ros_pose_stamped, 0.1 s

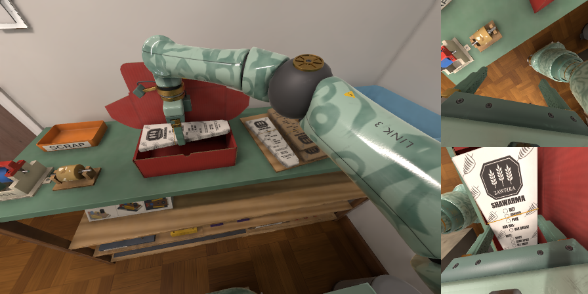R 580 48 130, 1 0 -100, 100 3 1, 89. L 406 367 230, 4 -9 -100, -70 -71 3, 110. Base. Head -10 46. Camera 182 -13 449, 69 -12 -72, -17 -99 0
right_pose: {position: {x: 0.5799, y: 0.0483, z: 0.1298}, orientation: {x: 0.698, y: 0.716, z: 0.002, w: 0.002}}
right_gripper: {position: 0.0894}
left_pose: {position: {x: 0.4060, y: 0.3671, z: 0.2295}, orientation: {x: 0.924, y: -0.379, z: 0.035, w: 0.033}}
left_gripper: {position: 0.1100}
base: {forward: 0.0000, left: 0.0000, turn_left: 0.000}
head: {pan: -0.168, tilt: 0.801}

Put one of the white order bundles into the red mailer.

right_pose: {position: {x: 0.5799, y: 0.0506, z: 0.1192}, orientation: {x: 0.701, y: 0.713, z: 0.002, w: 0.002}}
right_gripper: {position: 0.0797}
left_pose: {position: {x: 0.4059, y: 0.3670, z: 0.2296}, orientation: {x: 0.924, y: -0.379, z: 0.035, w: 0.033}}
base: {forward: -0.0001, left: 0.0002, turn_left: 0.000}
